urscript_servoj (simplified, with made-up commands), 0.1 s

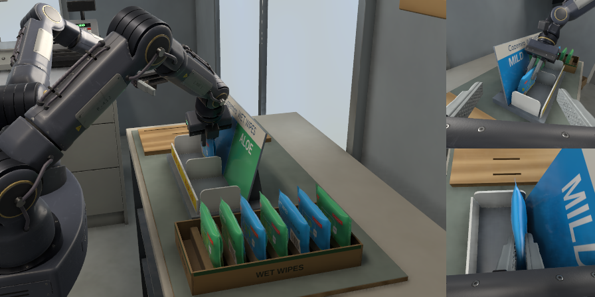R joints -33 64 4 71 14 32 111, 508 242 106, 8 59 -81, 99 0 10, 12. L joints 79 45 40 72 32 88 61, 441 456 203, 46 -87 -19, -88 -47 0, 110. Torso joints 504. Base. Camera 234 -1009 611, 23 90 -38, 97 -25 -2
right: servoj([-0.5789, 1.1251, 0.0640, 1.2398, 0.2380, 0.5603, 1.9334])
right: rq_move(227)
left: servoj([1.3802, 0.7846, 0.7017, 1.2610, 0.5586, 1.5363, 1.0586])
left: rq_move(1)
set_torso([0.504])
set_base([0.000, 0.000, 0.0000])

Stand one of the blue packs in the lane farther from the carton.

right: servoj([-0.5790, 1.1231, 0.0636, 1.2430, 0.2380, 0.5602, 1.9337])
right: rq_move(201)
set_base([0.000, 0.000, -0.0001])
